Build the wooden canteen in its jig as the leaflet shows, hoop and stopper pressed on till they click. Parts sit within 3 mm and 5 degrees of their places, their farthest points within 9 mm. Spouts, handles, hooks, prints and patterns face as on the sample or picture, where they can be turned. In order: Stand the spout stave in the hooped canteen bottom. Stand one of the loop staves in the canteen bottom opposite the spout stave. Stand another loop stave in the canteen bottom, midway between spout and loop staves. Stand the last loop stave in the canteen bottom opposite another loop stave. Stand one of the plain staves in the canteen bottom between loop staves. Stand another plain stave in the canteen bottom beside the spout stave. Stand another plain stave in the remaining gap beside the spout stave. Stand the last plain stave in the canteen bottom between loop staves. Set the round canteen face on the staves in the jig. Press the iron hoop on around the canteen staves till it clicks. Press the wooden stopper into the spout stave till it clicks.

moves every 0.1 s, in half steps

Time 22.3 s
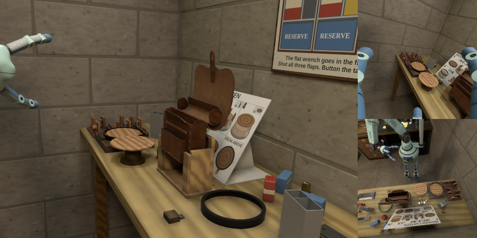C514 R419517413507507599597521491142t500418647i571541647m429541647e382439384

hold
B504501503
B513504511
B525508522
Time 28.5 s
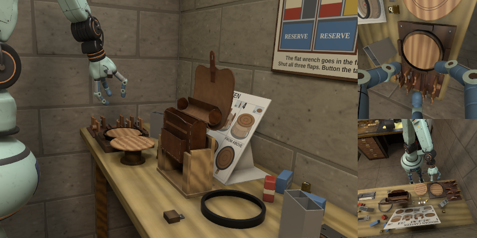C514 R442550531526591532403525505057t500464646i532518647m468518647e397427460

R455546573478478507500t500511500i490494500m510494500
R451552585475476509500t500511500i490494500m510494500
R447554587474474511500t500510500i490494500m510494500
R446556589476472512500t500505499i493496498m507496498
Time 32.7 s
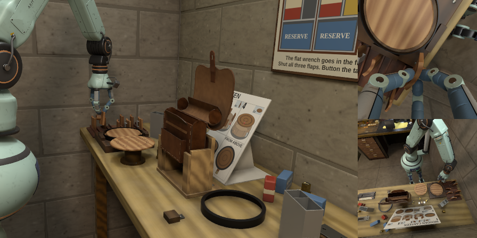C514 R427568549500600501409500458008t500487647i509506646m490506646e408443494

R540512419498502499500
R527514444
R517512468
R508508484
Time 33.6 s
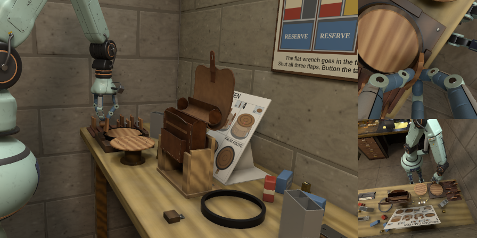C514 R433571538500600500409500458008t500487647i509506646m490506646e411441489

R500506500500502496500
R500510500503502490500
R498514499504502488500
R498518499503502490500
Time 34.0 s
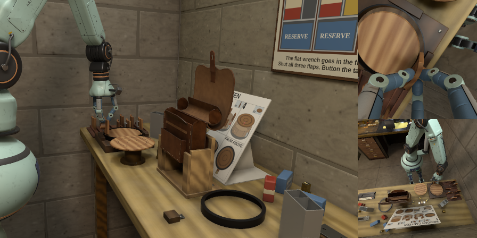C514 R433574538507600502409507460008t500487647i510506646m490506646e410441489

R499520502501502494500
R499518502
R500514500
R498508499
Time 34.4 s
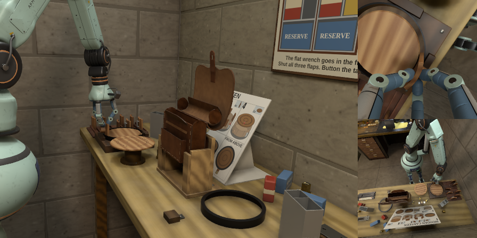C514 R433577538509600502408509461008t500487647i510506646m490506646e411443492

R498504499
R500502500
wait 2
Rt500504498i500498499m501497499
Rt500501500i500499500m500499500
Rt500499500i501501500m499501500
Rt500497500i503502500m497502500
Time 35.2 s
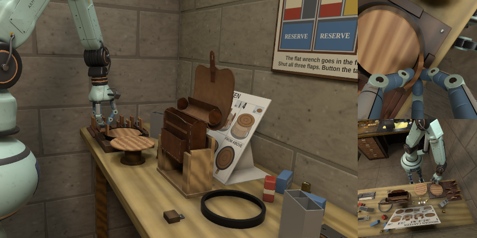C514 R433577538509600502408509461009t500486647i510506646m490506646e411443492

Rt500496500i504502500m496502500
hold
hold
Rm498501500
R500498500t500497499i504502500m496502500
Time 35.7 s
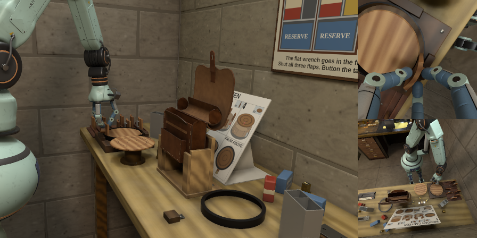C514 R433577538509600502408509461018t500482647i514508646m486509646e411443492

R500488500
R498476504i504502501
R494470520500498500500t500499500
R489468542499494502500m499500500
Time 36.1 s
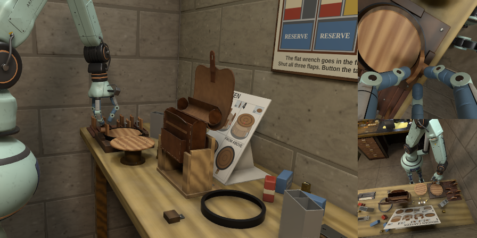C514 R432573540509600502409509460025t500479646i518510647m483510646e409441490

R481480574498492504500
R475494600500490504500
R470502613499488506500
R468502612497488505500
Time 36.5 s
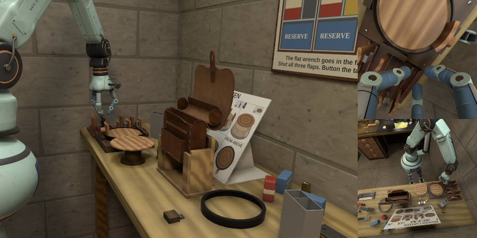C514 R427570559505600501412505453025t500479646i518511647m482510646e408447500

R470504613500488504500
R472508609500488504500
R472518600500488504500
R475528586502488505500
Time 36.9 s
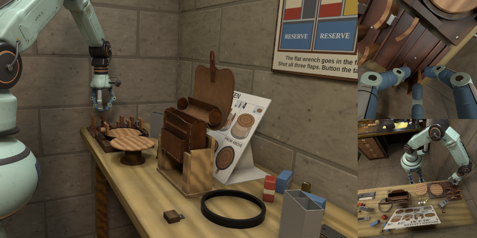C514 R420572583502600500417501445026t500479646i518511647m482510646e406460514

R483528561501492503500
R491522538501494503500
R495512518
hold
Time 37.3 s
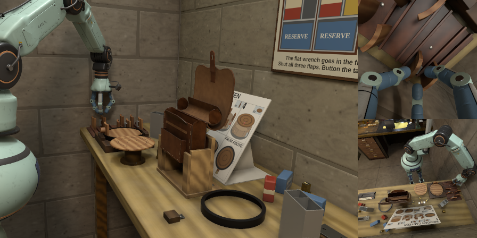C514 R417577593499600500419499441026t500479646i518511647m482510646e405468521

hold
hold
hold
R500514500t500501500i498499499m501500500
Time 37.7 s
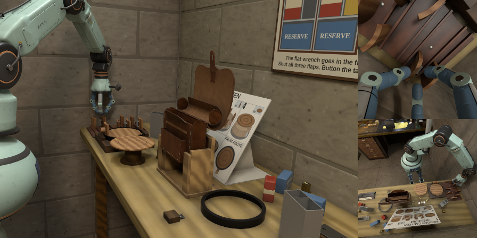C514 R417577593499600500419500441026t500479646i518511647m482510646e405468521

R500528500501502498500t500503499i494497498m504498499
R500532500t500501500i498499499m501500500
R498526499t500503499i496498498m504498498
R500514500t500503501i498499501m502498501
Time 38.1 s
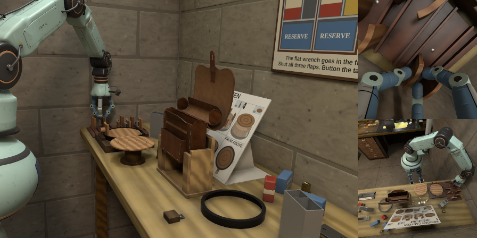C514 R417583593500600500419500442020t500481646i514509645m484509646e405471523

R500506500t500503501m502498501
Rt500503501i498499501m502499501
Rt500505500i497498500m503498500
Rt500505500i496497500m504498500
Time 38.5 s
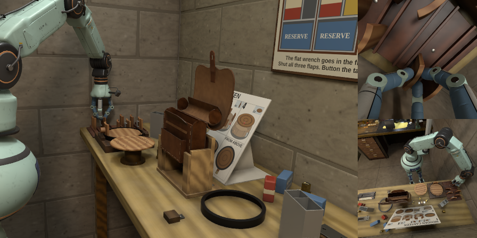C514 R417583593500600501419501442013t500486647i512507646m487507646e405471523

Rt500505500i496497500m501499501
Rt500502498i497498498m502498498
R501496498t500503497i495497496m504497497
R503482499m505497497
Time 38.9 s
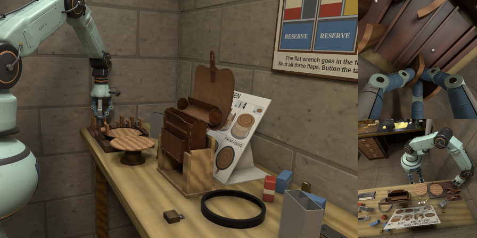C514 R417583593500600500419500442010t500487647i511507646m489506646e405471522

R503454499500504500500t500505498i496497498m504498499
R506434497500512500500m503498500
R519438485500534500500m502498500
R535454473500558500500i496496498
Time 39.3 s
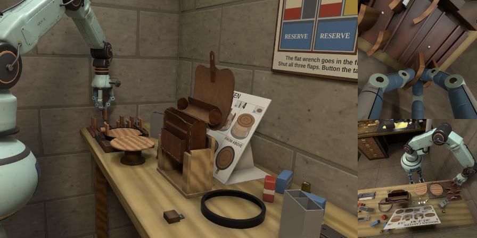C514 R419571591500600501412501452008t500487646i510507646m490506646e405464518

R550476461500582500500
R560490455500600500500
R561498453500604500500t500505498m502497498
R562500451501606498500i496496498
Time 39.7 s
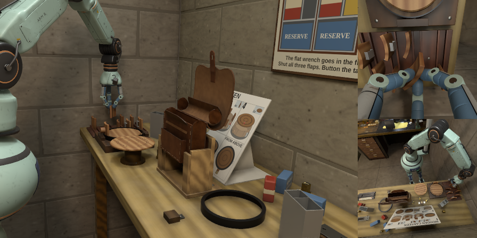C514 R431568582500600501402500521008t500487647i510507646m490506646e411459511

R562500451501604498500
R562498451500604500500i496495498
R564498452500606500500
R561498453500604500500
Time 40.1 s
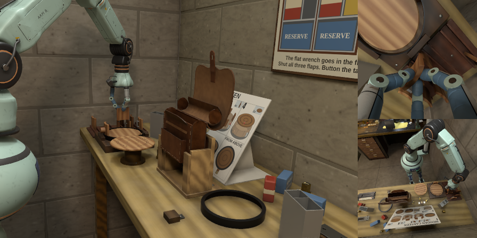C514 R445568571500600501447499585008t500487647i510506646m490506646e417456506

R561500453501606498500
R557502456501604498500
R553506460501604498500
R546510463500604500500
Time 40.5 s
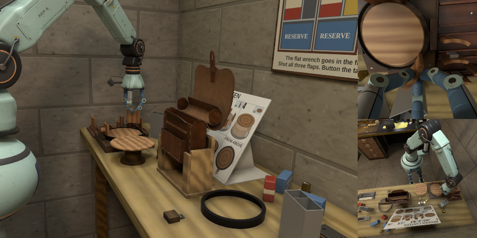C514 R458568562501600501524498597008t500487647i510506647m490506646e422454501

R542512468500604500500
R536514471501598498500
R527512478501576498500
R518506487501550498500
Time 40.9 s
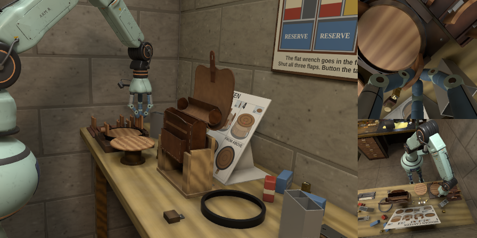C514 R466571555501600501581498558008t500487647i510506647m490506646e426455499

R510502494501526498500t500506498i497496498m501497499
hold
hold
hold
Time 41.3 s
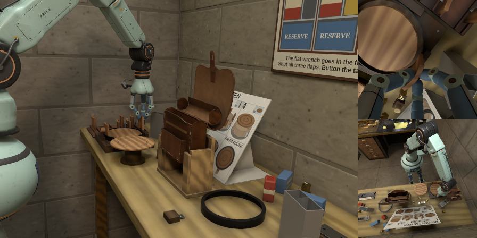C514 R467571554502600501587498548008t500487647i510506647m490506646e426455498

R497504501501500503500
R497508501499500506500
R497514501499500506500m500498500
R497518501500500504500
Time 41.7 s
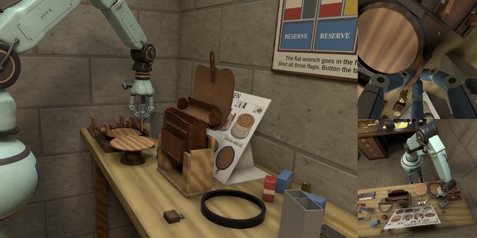C514 R467573555499600501587501548008t500487647i510506647m490506646e428457499

R497518501
R500516500499500502500
R500514500
R500510500
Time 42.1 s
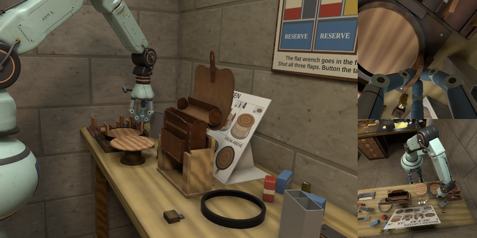C514 R467577555497600500587502548008t500487647i510506647m490506646e429459501

hold
hold
R500504500t500503499i499498499m500499500
Rt500501500i500499500m500500501
